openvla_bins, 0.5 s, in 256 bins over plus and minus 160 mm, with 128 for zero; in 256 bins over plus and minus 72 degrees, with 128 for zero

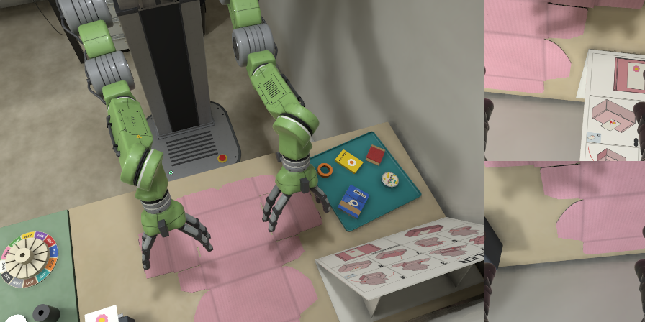R -151 207 872, 16 78 60, 96 -26 8, 126, tips 18 -74 147, 18 74 147, -18 74 147, -18 -74 147. L 134 127 918, 9 80 59, 93 -28 23, 126, tips 18 74 147, 18 -74 147, -18 -74 147, -18 74 147. Base. Camera 1826, 1 -48 -88

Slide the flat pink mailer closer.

128 149 166 128 128 128 255 128 128 128 128 128 128 128 128 128 128 128 128 128 149 166 128 128 128 255 128 128 128 128 128 128 128 128 128 128 128 128 128 128 128
